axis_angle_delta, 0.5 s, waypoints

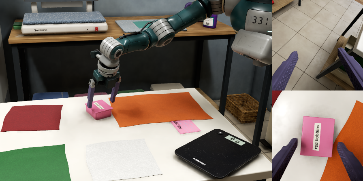R 367 -462 57, -15 -30 -94, -90 44 0, 80. L 311 336 98, 70 -33 -63, -18 -94 30, 80. Camera 1247 196 578, -79 -46 -40, -51 86 2

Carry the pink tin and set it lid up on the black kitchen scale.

right position: 0.0 -0.1 -3.1; rotation: -0.21 0.17 0.96 0.6
left position: 0.0 0.0 0.0
